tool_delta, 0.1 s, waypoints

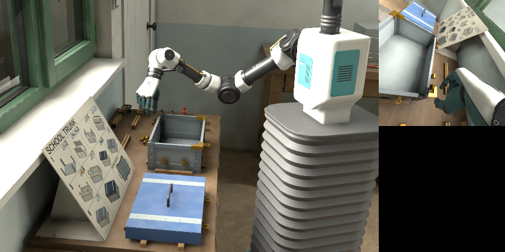R -126 626 1645, 4 100 5, -43 6 -90, 15, tips 15 26 124, 15 67 125, 7 44 74, -10 40 66, -22 39 59. Base. Camera 765, 2 38 92, 100 -4 0

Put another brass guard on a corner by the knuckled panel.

R494510521497498473499t500501500i499501500m500500500r500500500l500500500 B500500500
